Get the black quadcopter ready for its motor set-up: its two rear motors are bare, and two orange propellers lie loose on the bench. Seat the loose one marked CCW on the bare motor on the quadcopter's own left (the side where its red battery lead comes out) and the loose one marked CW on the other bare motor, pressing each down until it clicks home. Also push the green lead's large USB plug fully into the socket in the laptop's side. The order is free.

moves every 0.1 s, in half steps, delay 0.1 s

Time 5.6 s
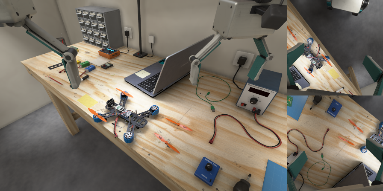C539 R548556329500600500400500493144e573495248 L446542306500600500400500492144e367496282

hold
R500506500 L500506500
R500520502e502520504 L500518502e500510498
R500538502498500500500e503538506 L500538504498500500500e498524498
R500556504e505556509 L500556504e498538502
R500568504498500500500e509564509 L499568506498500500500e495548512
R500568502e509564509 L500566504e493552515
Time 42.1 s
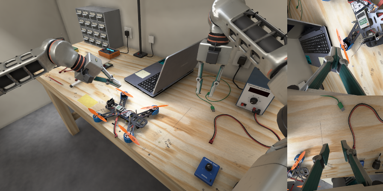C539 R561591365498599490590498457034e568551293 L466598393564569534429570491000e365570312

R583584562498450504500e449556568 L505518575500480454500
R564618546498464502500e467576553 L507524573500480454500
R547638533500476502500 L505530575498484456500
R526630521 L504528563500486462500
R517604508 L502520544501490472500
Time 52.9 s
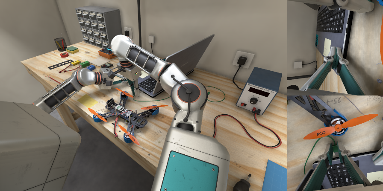C539 R486621403513599512432500573014e530574331 L477620431580537547468593481000e377610332

L502512498
hold
hold
hold
hold
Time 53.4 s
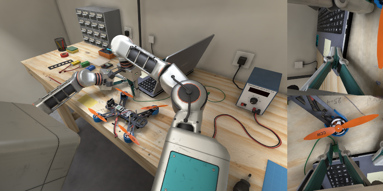C539 R486622403513599512432500573014e529574331 L477620431580536548469593481000e376610332

hold
hold
R500496500
hold
R500496500
R500498500
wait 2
R504500504 L502516500
R505500507e504512504 L502520500
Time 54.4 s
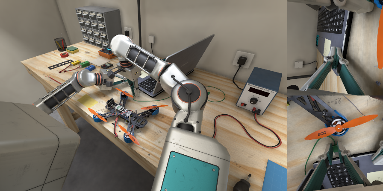C539 R486621402513599512432500573014e529574331 L477620431580536548469593481000e376610333

R511500511e503516508
R515502515e503520510
R516502518e501518506
R516502518e501520508
R515500515e501516506
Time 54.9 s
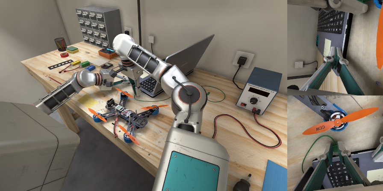C539 R488621405513599511432500573014e530578333 L477620431580536548469593482000e376611332

R515498513e499512506
R513500513e500510504
R511500513
R511500513
R511500511 L502522500
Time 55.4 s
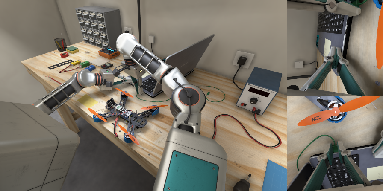C539 R490621407512599511432500573014e529580334 L477620431580536548469593482000e376611332

R513500511502502498500
hold
hold
R515500513
R517500514 L502522500498500504500
hold
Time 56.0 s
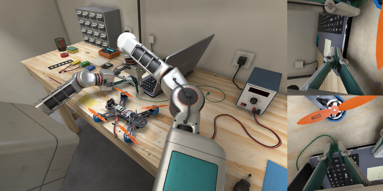C539 R491621407511599510432500573014e529581334 L477620431580535548470594482000e376611332

R515500513
hold
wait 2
R513500511 L498524498
R515500513 L498526498
hold
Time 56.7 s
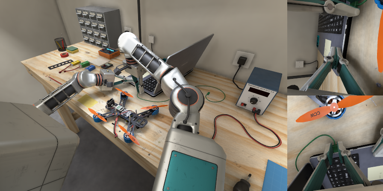C539 R491621408511599510432500573014e529581334 L477620431580535549470594482000e376611332

hold
hold
R517500516 L498530498
R518500518 L498532498
hold
hold
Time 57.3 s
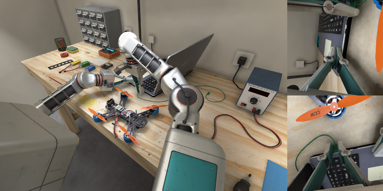C539 R492621408511599510432500573014e528581335 L478620431580534549471594483000e376612332

R515500513 L498534498
hold
hold
R515500515
R517500516
hold
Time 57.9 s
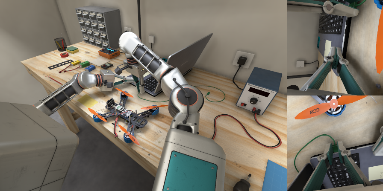C539 R492621409511599510432500573014e528581335 L478620431580534549471594483000e376612332

R517500516
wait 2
R518500518
R520500520
R520500520
hold
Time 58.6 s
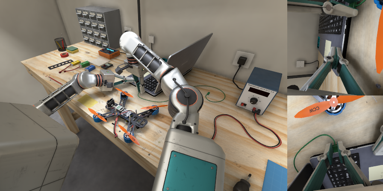C539 R493621409511599510431500573014e528581335 L478620431580533549471594483000e376612332

hold
R517500516
hold
R515500515
R507500509
R502500502504502496514
R500500500
hold
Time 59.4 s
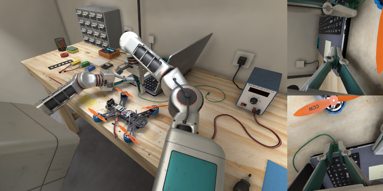C539 R493621409512599511432500573028e529581335 L478620431580534549471594483000e375612333

hold
R500500502 L498530498
R498490502 L498516498
R496474500500500500506 L496500498
R491450489 L490486499
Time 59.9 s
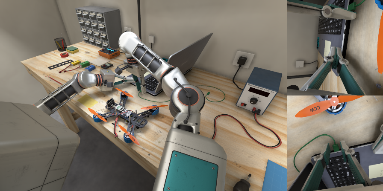C539 R493619409513599512432500573028e528580334 L478620431580535549470594482000e376611332

R488428477500500500517 L476472500498502504510
R485416464 L449454489500500502508
R484420460500500500505 L424450471500500502535
R487444467 L410454457498500502500
R492464477 L410456449498502500539
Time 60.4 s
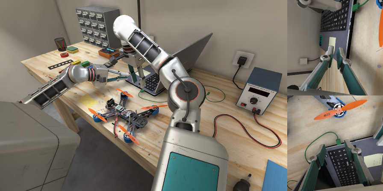C539 R490602402512598513432499573050e526569329 L466610428579537549468593481028e361605333

R497482486 L430462453498502500500
R499494494 L451474463
L476490480
hold
L498504498
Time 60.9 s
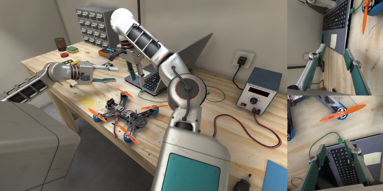C539 R489600400512598512432500573050e525567328 L456604420579537548468593481049e346602332

hold
hold
hold
L500506502
R500506502
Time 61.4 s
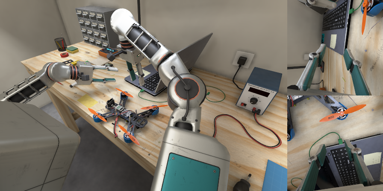C539 R489600400512599512432500573050e525567328 L456604420580537548468593481049e346602332

R500508500
hold
R500508502
hold
hold
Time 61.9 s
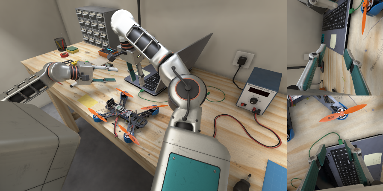C539 R489600400512599512432500573050e526568328 L456604420580537548468593481049e346602332

hold
hold
hold
hold
hold
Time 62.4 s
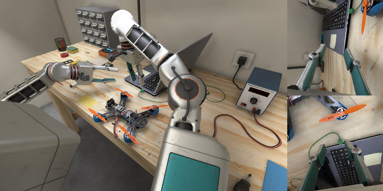C539 R489601401512599512432500573050e526568328 L456604420580537548468593481049e346602332

hold
hold
hold
hold
hold
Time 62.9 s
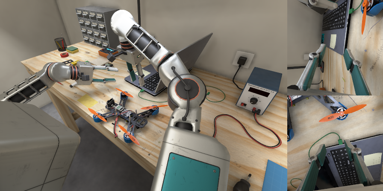C539 R489601401512599512432500573050e526568328 L456604420580537548468593481049e346602332

done
